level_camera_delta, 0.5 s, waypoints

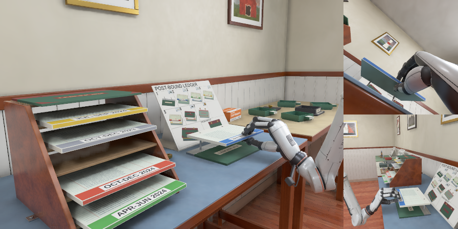R 279 262 1010, -71 5 71, -6 -100 1, 4, tips 18 39 180, 29 64 169, 7 64 162, -17 68 166, -39 81 155. Base. Camera 351, 0 18 98, 100 2 0

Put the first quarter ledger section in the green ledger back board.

R503499500500500501496t503529493i500493496m501490493r500500500 B500500500
